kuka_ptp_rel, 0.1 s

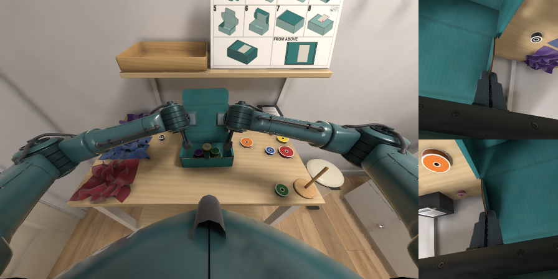R joints 72 30 -81 110 25 -86 79, 558 -82 179, 77 -3 -63, 3 100 -1, 2. L joints 66 30 -74 111 21 -91 77, 553 104 180, 77 9 -63, -11 99 0, 2. Torso joints 379. Base. Head 0 46. Camera 110 0 528, 70 0 -72, 0 -100 0

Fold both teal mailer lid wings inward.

R: PTP_REL {A1 -0.95, A2 0.41, A3 -0.50, A4 1.54, A5 -1.55, A6 -0.60, A7 1.23}
R: GRIP(4.5)
L: PTP_REL {A1 -1.27, A2 0.63, A3 -0.83, A4 1.78, A5 -2.40, A6 -0.01, A7 1.43}
L: GRIP(4.4)
